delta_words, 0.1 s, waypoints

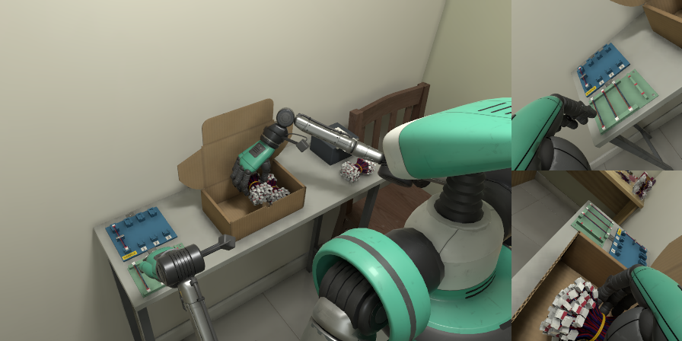R 12 823 893, -3 100 -2, -82 -4 -57, 37, tips 15 20 125, 20 73 126, 4 71 125, -13 78 121, -27 77 109. L -157 775 532, 0 100 0, 56 0 -83, 96, tips 15 12 123, 21 -106 124, 4 -106 125, -13 -107 122, -28 -104 102. Base. Camera 1731, 1 65 76, 100 -2 0

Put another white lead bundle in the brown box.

R left 3 down 47 away 6 cw 1 close 15t500514498i500492498m500498499r500498500l500499500 L right 0 B500500500
